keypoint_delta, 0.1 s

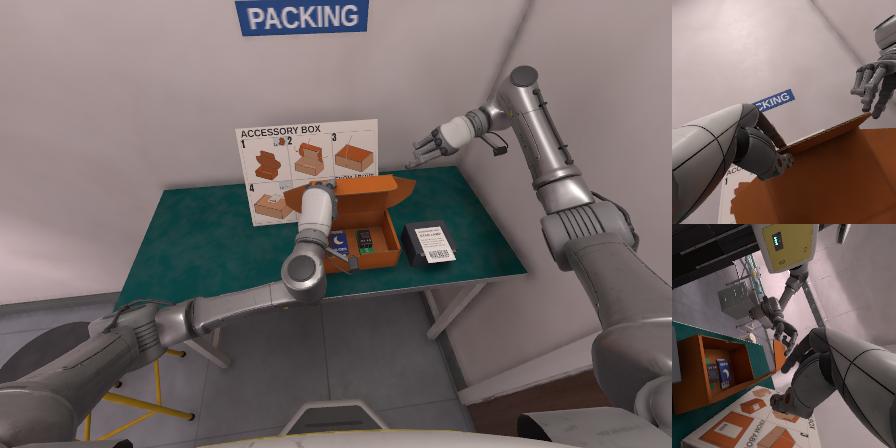R 203 422 554, -66 74 16, -61 -40 -69, 21, tips 14 24 134, 17 77 135, 7 47 80, -11 43 71. L -5 441 462, 22 50 84, 7 85 -52, 0, tips 18 -48 132, 16 -70 137, 7 -48 68, -11 -47 60. Base. Head -3 50. Camera 674, 0 77 64, 100 0 0

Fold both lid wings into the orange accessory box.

R500500500498498497503502503t500501500i499500500m500501500r500500500 L499519501503503497502490504t497514502i500499497m500500504r500502505 B500500500 E499500
